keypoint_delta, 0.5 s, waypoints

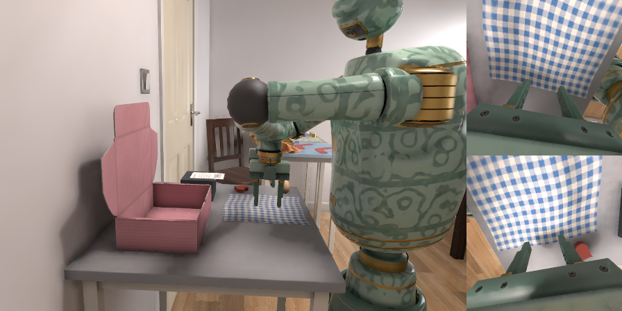R 115 316 1093, -1 100 -1, -100 -1 7, 55. L 108 314 893, -1 100 -1, 100 1 -7, 55. Base. Camera 369, 0 20 98, 100 -2 0

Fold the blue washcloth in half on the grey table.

R502510500500500500500500500 L500508499500500502500500502 B500500500
